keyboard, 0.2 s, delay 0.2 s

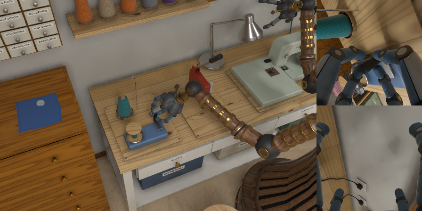R 704 1028 1663, -24 61 75, 49 -60 64, 195, tips 0 -110 179, 109 0 179, 0 109 179, -109 0 179. L -12 1248 1039, -63 77 11, 66 45 61, 31, tips 0 26 179, 25 0 179, 1 -25 179, -27 0 180. Camera 1358, 0 75 66, 100 0 0

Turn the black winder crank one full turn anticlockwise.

L> d2 r26 z44 thumb 0 7 0 index 8 0 0 middle 0 -5 0 ring -7 0 1
